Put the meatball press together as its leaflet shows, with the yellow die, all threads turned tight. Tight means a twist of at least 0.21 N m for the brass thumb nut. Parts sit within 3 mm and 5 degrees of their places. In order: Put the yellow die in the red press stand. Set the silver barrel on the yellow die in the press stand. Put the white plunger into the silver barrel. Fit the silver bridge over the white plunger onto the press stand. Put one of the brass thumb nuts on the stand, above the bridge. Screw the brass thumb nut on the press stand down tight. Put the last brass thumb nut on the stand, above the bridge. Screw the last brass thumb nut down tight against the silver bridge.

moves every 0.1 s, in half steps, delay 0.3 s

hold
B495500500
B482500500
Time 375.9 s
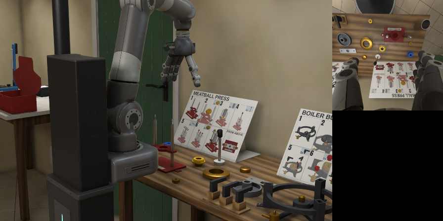C512 R512566715500600500439500579153t500408676i530590678m500590678r470590678e471487626

B467500500
B458500500
B459500500
B470500500
hold
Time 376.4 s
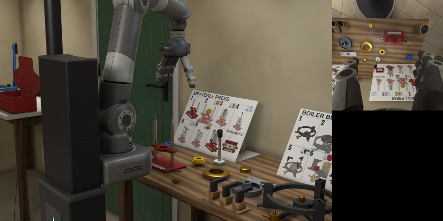C512 R502566707500600500439500579153t500408676i530590678m500590678r470590678e461487618

hold
hold
hold
hold
hold
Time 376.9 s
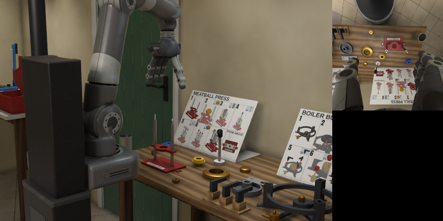C512 R497566703500600500439500579153t500408676i530590678m500590678r470590678e455487614

hold
Ri500502499r500502499
Ri500511495r500511495
Ri500517491r500517491
Ri500523487r500523487
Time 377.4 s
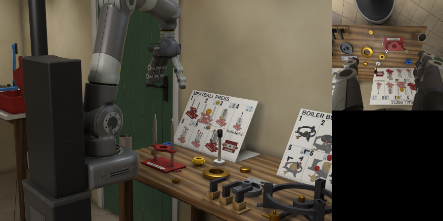C512 R497566703500600500439500579153t500408676i530590678m500590678r470590678e455487614

Ri500521487r500521487
Ri500519487r500519487
hold
hold
Ri500502498r500502498
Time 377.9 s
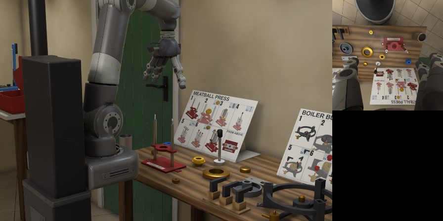C512 R497566703500600500439500579153t500407676i530619662m500590678r470619662e455487614

R504506501500502500500t500509500m500492500
R509520504500506500500t500512500m500488500
R520542507500514500500t500511500m500489500
R531568512502522501500t500509499m500490499
R541590514502528501500t500508499m500489499
R549604517503532500500t500507500m500489500
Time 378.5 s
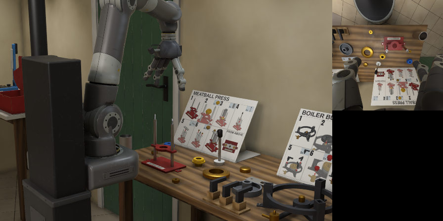C512 R499571704500600500443500582138t500418677i530622659m500579679r470622659e457488615

R551610519503536500500t500507500m500488500
R552612517503536500500t500507500m500487500
R552610517503536500500t500507500m500488500
R551610519504536498500t500508499m500488500
R552610520504536498500t500508499m500488500
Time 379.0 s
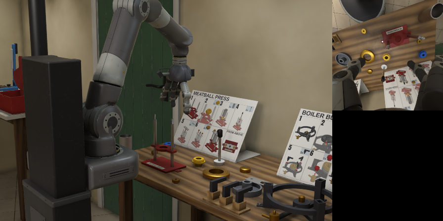C512 R512599708499600501471499596111t500428676i530622659m500562678r470622659e468494627

R552610520503534500500t500509500m500495500
R549606517503532500500t500509500m500495500
R544598514503530500500t500510500m500497500
R534576512504524498500t500510500
R523554509504516498500t500510500m500498500
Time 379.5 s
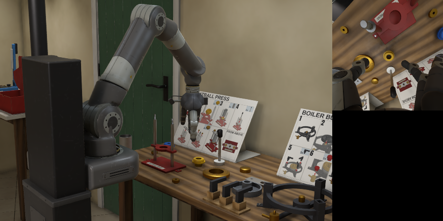C512 R526629713500600502504498600087t500439676i530622659m500549678r470622659e481507641

R514532505501508498500t500501500i500502498m500493499r500502498
Rt500511499i500499500m500479496r500499500
R502502501t500502500i500502498m500497500r500502498
Rt500503500i500505496m500506501r500505496
Ri500505496r500505496
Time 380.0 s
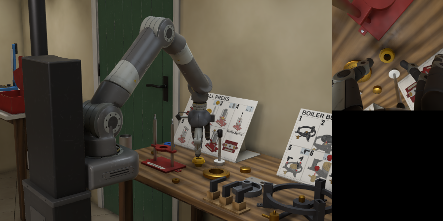C512 R531642715500600503517497598067t500449676i530621660m500540677r470621660e487514647

Ri500505496r500505496
Ri500501499
hold
hold
hold
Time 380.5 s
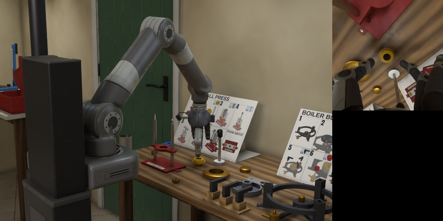C512 R531642715501600503517497598070t500452676i530624657m500545678r470624657e487514647

R500502500
R500506500502502501500
R499514502
R499524502
R499530502501500498500
R500534500
R498532499
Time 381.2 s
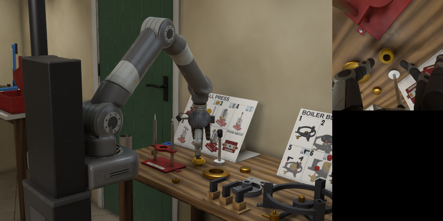C512 R531644716500600504518496598070t500452676i530624657m500545678r470625657e488516648

R500524500
R500514500
hold
hold
Rt500501500m500499500
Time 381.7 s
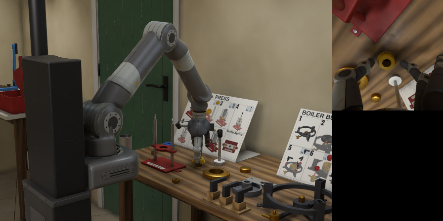C512 R531652716501600504518496598070t500452676i530624657m500545678r470625657e489519650

Rt500505500m500495500
hold
Rt500505500m500495500
Rt500505500m500495500
Rt500505500m500495500
Rt500505500m500495500
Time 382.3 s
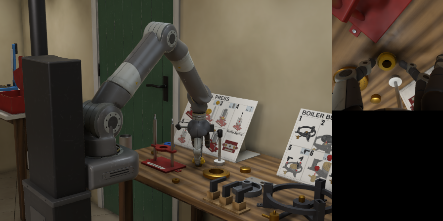C512 R531652716501600504518496598061t500456676i530624657m500540678r470625657e489519650

Rt500505500m500495500
Rt500505500m500495500
Rt500505500m500495500
Rt500503499m500495499r500499501
Rt500504499i500497503m500492498r500495504
Rt500506499i500495504m500491498r500494505
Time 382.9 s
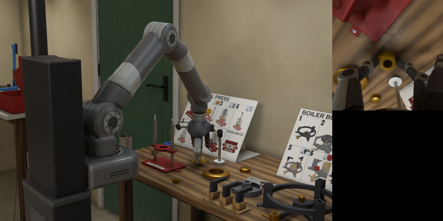C512 R531652716501600504518496598049t500462676i530624657m500535678r470625657e489519650

R500498500i500495504r500493506
R500494500i500496503r500493505
R500482500i500495504
R500468500t500506499i500494504m500491498r500496503
R500452500t500507499i500494505m500490498r500497502
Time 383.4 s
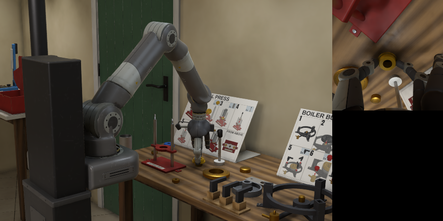C512 R531652716501600504518496598045t500464676i530619661m500532678r470619662e489518650

R500442500t500507498i500494504m500489497r500496503
R500442500t500508498i500495504m500488497r500495504
R500450500t500509498i500497502m500486497r500494504
R501468498t500510498i500496502m500485496r500494504
R501488498
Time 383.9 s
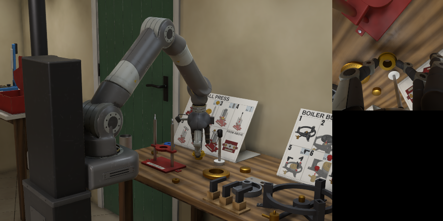C512 R531640716501600504518495598044t500465676i530612667m500532678r470612667e486512646

Rt500511497i500496502m500483495r500496502
Rt500512497i500494503m500481495r500496502
Rt500513496i500493504m500480494r500495502
R497492500500502500500i500493504m500479494r500494503
R492482501500504500500t500514496i500494503r500494503
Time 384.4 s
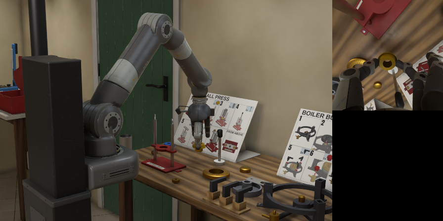C512 R531635716501600504518496598043t500465676i530606670m500531678r470605672e485511644

R483462500500508500500
R471440499499514502500i500496502r500496502
R463420501499518502500
R456408500497522500500
R450402501497524500500
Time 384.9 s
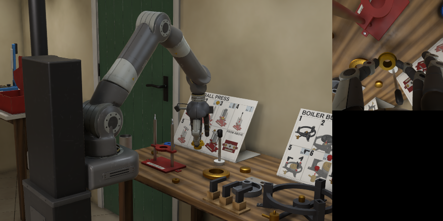C512 R528629716501600504523496597042t500466675i530597675m500531678r470597675e480507642

R448400500500526500500
R443410501499530502500
R430426502499536502500
R422446503497540500500
R416462501497542500500
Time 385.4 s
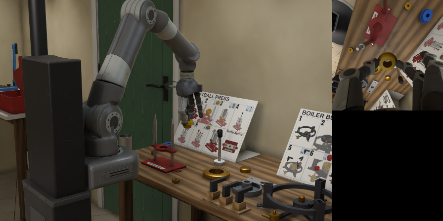C512 R516603716502600504544496590042t500466675i530595676m500531678r470595676e467496634

R428476501497538500500
R446488501499528502500
R466494500499516502500
R486498500499506502500
hold
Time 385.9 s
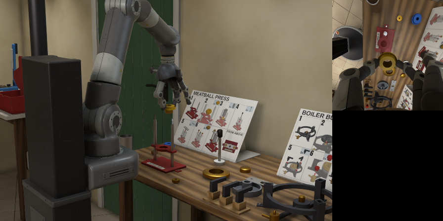C512 R495591716503600502573497568042t500466675i530595676m500531678r470595676e456492628

R502500501
hold
R500504500
R500512500
R502528501503500500500
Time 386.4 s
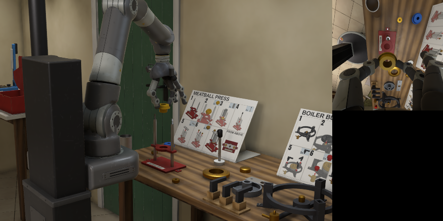C512 R492591716502600501576498564042t500466675i530595676m500531678r470595676e456492628

R502548501
R501570498
R500586500
R500596500
R500596500
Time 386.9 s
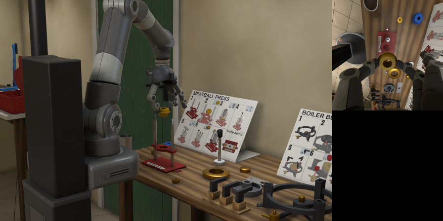C512 R492599716502600502576497564042t500466675i530595676m500531678r470595676e457493631

R500588500
R500576500
R500560500
R500544500
R500532500
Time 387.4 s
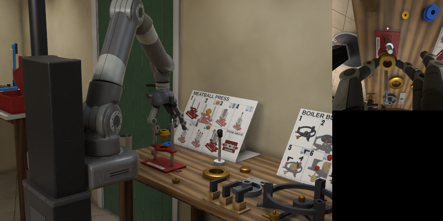C512 R492624717502600502576498564042t500466675i530595676m500531678r470595676e462499641

R500524500
R500516500
hold
hold
Rt500510498m500485496
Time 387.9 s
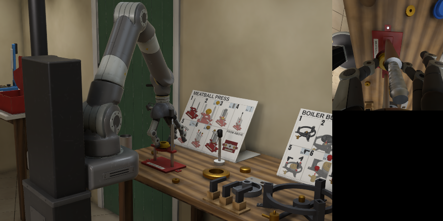C512 R492635717502600502576497564042t500466675i530595676m500531678r470595676e464502645

Rt500503499m500495499
Rt500499500m500501500
Rt500498500m500502500
Rt500497500m500503500
Rt500496500i500502499m500505500r500502499
Rt500490500i500515492m500510500r500515492
Rt500489500i500517491m500508500r500517491
Rt500494500i500516490r500516490
Rt500498500i500515489r500515489
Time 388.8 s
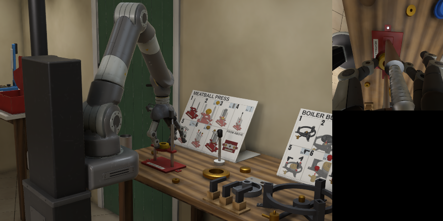C512 R492635717502600502576497564051t500462676i530596676m500536678r470596676e464502645

R500498500t500498500i500512490m500504500r500513490
R500488500i500510492r500510492
R497472500i500506495
R493448503m500501500r500502498
R485424507
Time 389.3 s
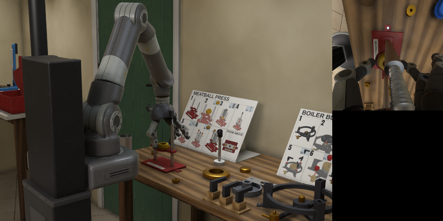C512 R492635717502600502576497564067t500454676i530620661m500544678r470622660e464501645

R477406511
R471396516
R463398521
R454408526
R442436533
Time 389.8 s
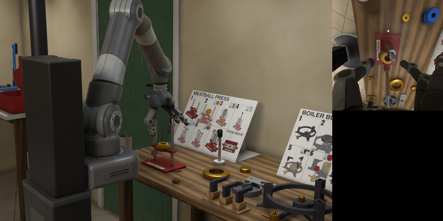C512 R489616719502600503576496564070t500453676i530624657m500545678r470624657e458495636

R432472537
R424516544
R422548545500500500500
R426570543
R429576541
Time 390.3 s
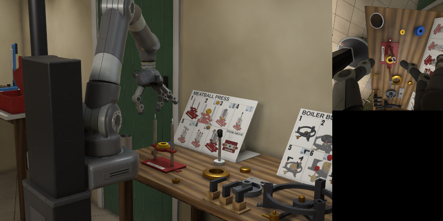C512 R473599727502600502576497564070t500453676i530624657m500545678r470624657e452495637

R437572536
R448562529
R462544519
R475528511
R488512506
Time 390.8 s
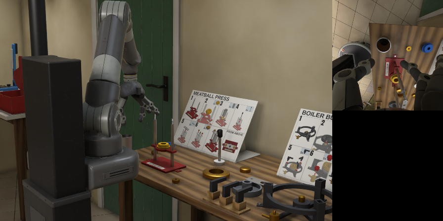C512 R454618738502600502577497564070t500453676i530624657m500545678r470624657e449503651

hold
hold
hold
hold
R500502500
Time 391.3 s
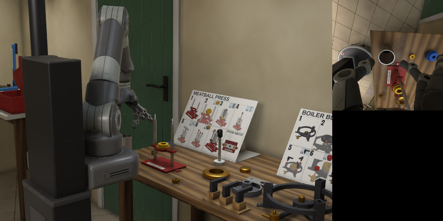C512 R450623741502600502576497564070t500453676i530624657m500545678r470624657e448505653

R500506500
R501512498
R501524498
R501538498
R500546500500500497500
R500544500
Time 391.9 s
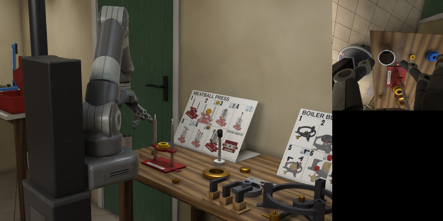C512 R450625741502600503576497564070t500453676i530624657m500545678r470624657e448505654

R500534500
R500524500
R500512500
hold
hold
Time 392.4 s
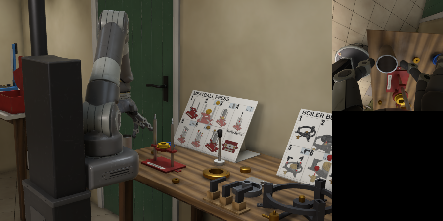C512 R450636741504600502576496564070t500453676i530624657m500545678r470624657e448509659

hold
Rt500504500m500496500
Rt500505500m500495500
Rm500495500
Rt500505500m500495500
Rt500505500m500495500
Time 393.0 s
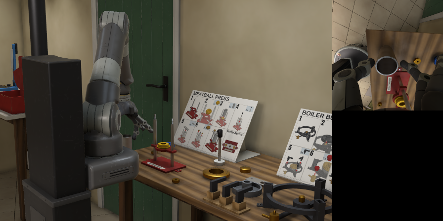C512 R450637741504600502576496564067t500454676i530624657m500544678r470624657e448509659

Rt500505500m500495500
Rt500499500m500495500
Rm500495500
Rt500506499m500492498r500499501
Rt500520496i500494505m500475493r500494505
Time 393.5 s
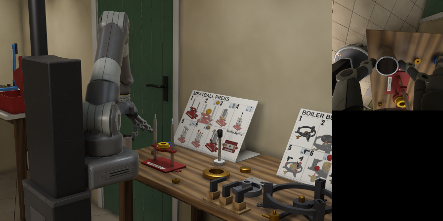C512 R450637740503600502576496564055t500459676i530624657m500537678r470624657e448509659

Rt500531491i500493506m500460484r500493506
Rt500533489i500492506m500455480r500492506
Rt500534489i500492506m500454480r500492506
R500494500t500533489i500492506r500492506
R500488500i500492505r500492505
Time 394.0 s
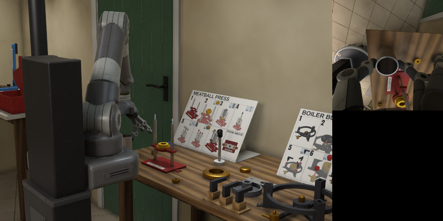C512 R450637740503600502576496564050t500461675i530618662m500534678r470618662e448509659

R500472500i500492505m500453479r500492505
R500456500i500492505r500492505
R500440500i500492505r500492505
R500436500i500492505r500492505
R500440500i500492504r500492504
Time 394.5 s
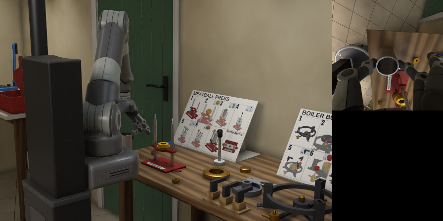C512 R450632741503600502576496564050t500461675i530606670m500534678r470606670e447507657

R500454497
R500472500
Ri500497501r500497501
hold
hold
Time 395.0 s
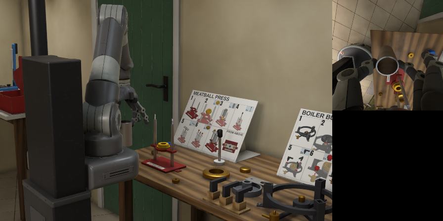C512 R450619740504600503576496564050t500461675i530596675m500534678r470596676e447503652

R506482495
R515464489
R531436480
R543414474
R551396470
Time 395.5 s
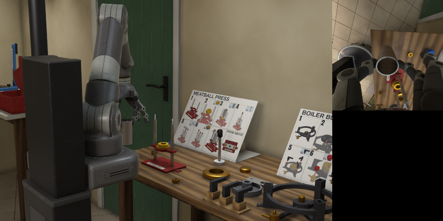C512 R451616740504600502576496564050t500461675i530594676m500534678r470594676e447502650

R555388468
R559386466500502500500
R561392465
R572410460
R582434453
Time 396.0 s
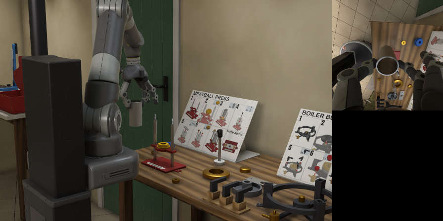C512 R465589732503600503577495564050t500461675i530594676m500534678r470594676e449493635

R587466449
R585490450
R568506460
R546508474
R522504486
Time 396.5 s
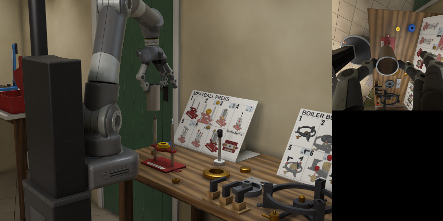C512 R487575719503600503577495564050t500461675i530594676m500534678r470594676e452490625

hold
hold
hold
R500504500503500500500
R499516502
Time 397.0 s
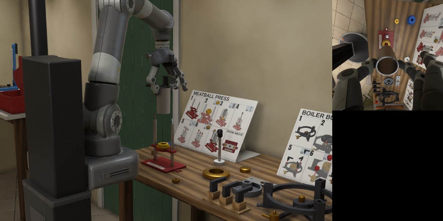C512 R493577716503600503577496564050t500461675i530594676m500534678r470594676e453490624

R499536502502500501500
R499558502502500501500
R499580502
R500590500
R500592500
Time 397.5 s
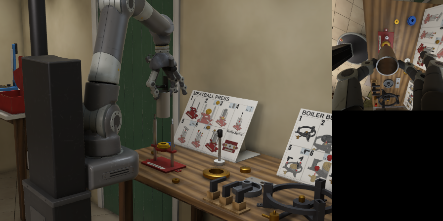C512 R493585716503600504577495564050t500461675i530594676m500534678r470594676e454490625

R501582498
R500566497
R501548498
R500532500
R500520500
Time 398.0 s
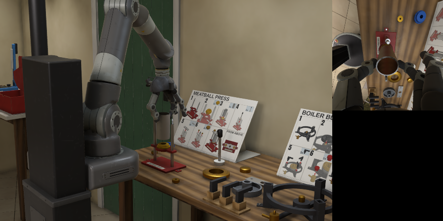C512 R493609716503600504577495564050t500461675i530594676m500534678r470594676e457494632

R500508497
R500500497
hold
hold
R500502500t500517496m500475492
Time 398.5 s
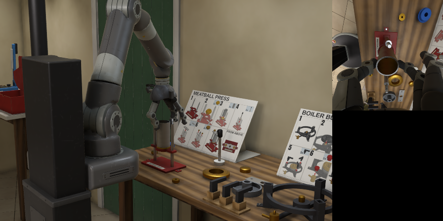C512 R493614716503600505577495564050t500462675i530594676m500534678r470594676e458495634

Rt500499500m500499500
Rt500498500m500501500
Rt500497500m500502500
Rt500497500m500502500
Rt500493500i500509496m500507500r500509496
Rt500493500i500519490m500508500r500517491
Rt500496500i500520489m500506500r500517491
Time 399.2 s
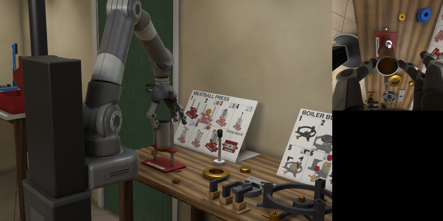C512 R493615716503600505577495564056t500459675i530594676m500538678r470594676e459495635

Ri500516489r500516490
Rt500500501i500512491r500515489
R501492498i500510492r500512491
R501480498
R503462500i500503497r500503497
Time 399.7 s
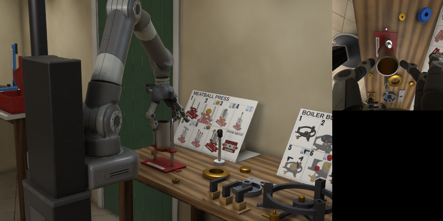C512 R493615716503600505577495564068t500453675i530616665m500545678r470614666e459495635

R504440501r500502498
R519430501500506500500t500509500m500492500
R543432501500512500500t500512500m500488500
R573452505499520502500t500512500m500488500
R599476509499528502500t500512500m500488500
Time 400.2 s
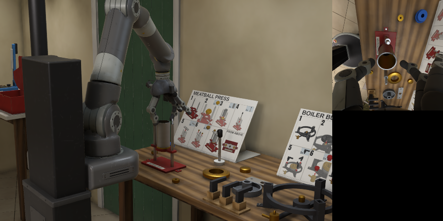C512 R494604716503600505577494563068t500453676i530622660m500545678r470621660e457492630

R615502511499534502500t500508498i500503498m500489497r500502498
R619520508499534502500t500503500i500504496m500498500r500503497
R619532508498534499500t500507498i500503497m500491498r500502498
R616540509498534499500t500517495i500497502m500477493r500499500
R612544508500532500500t500504499i500501500m500495499r500503497
